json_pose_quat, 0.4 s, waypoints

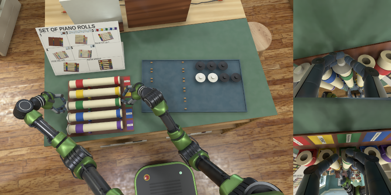R 622 195 49, 3 67 -74, -100 1 -2, 17, tips 0 -18 145, 12 17 147, -12 17 147. L 622 536 41, -4 -42 -90, 94 -32 11, 8, tips 0 15 145, 12 -3 144, -12 -18 147. Base. Camera 251 115 1194, 30 -3 -95, -13 -99 0
{"right": {"position": [0.622, 0.195, 0.049], "rotation": [0.262, -0.659, 0.662, 0.244], "gripper": 0.017, "thumb": [0.000, -0.018, 0.145], "index": [0.012, 0.017, 0.147], "middle": [-0.012, 0.017, 0.147]}, "left": {"position": [0.622, 0.536, 0.041], "rotation": [0.166, 0.801, 0.558, -0.142], "gripper": 0.008, "thumb": [0.000, 0.015, 0.145], "index": [0.012, -0.003, 0.144], "middle": [-0.012, -0.018, 0.147]}, "base": [0.000, 0.000, 0.000]}

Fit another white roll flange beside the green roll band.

{"right": {"middle": [-0.012, 0.016, 0.146]}, "left": {"position": [0.621, 0.529, 0.039], "rotation": [0.184, 0.797, 0.554, -0.155], "gripper": 0.000, "thumb": [0.000, 0.011, 0.144], "middle": [-0.012, -0.010, 0.144]}}
